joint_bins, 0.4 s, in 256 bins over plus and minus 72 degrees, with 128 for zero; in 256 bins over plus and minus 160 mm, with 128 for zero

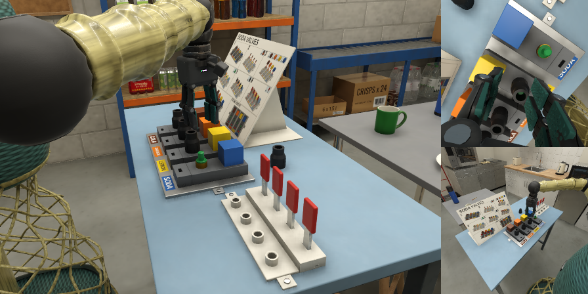R joints 102 61 86 125 -82 -92 137, 595 -242 129, 1 0 -100, -96 -29 -1, 45. Torso joints 592. Base. Camera 445 -998 405, 23 88 -42, 96 -27 -4

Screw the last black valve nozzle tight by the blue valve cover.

125 127 131 117 126 126 50 112 128 128 128 128
